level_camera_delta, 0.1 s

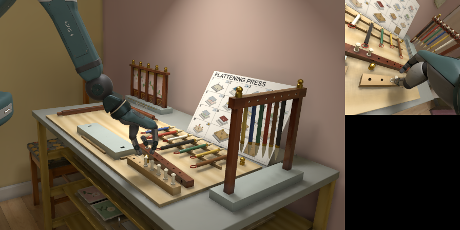R -63 377 911, 10 99 1, 99 -10 9, 10, tips 15 29 125, 15 65 125, 7 43 74. Base. Camera 462, 1 28 96, 100 -5 0

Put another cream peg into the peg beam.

R500503500500500500500t500500500i499500500m500500500 B500500500
